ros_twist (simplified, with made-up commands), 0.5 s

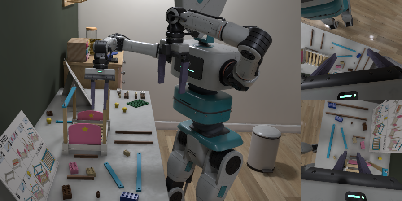R 523 -114 262, 16 29 -94, 88 -47 1, 40. L 340 152 418, 0 0 -100, 0 100 0, 128. Base. Camera 1052 1130 772, -51 -80 -33, -85 52 6

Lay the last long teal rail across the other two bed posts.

right_twist: {linear: {x: -0.066, y: 0.159, z: -0.146}, angular: {x: -0.01, y: 0.00, z: -0.02}}
right_gripper: {position: 0.040}
left_twist: {linear: {x: 0.000, y: 0.000, z: 0.000}, angular: {x: 0.00, y: 0.00, z: 0.00}}
left_gripper: {position: 0.128}
cmd_vel: {linear: {x: 0.000, y: 0.000}, angular: {z: 0.000}}
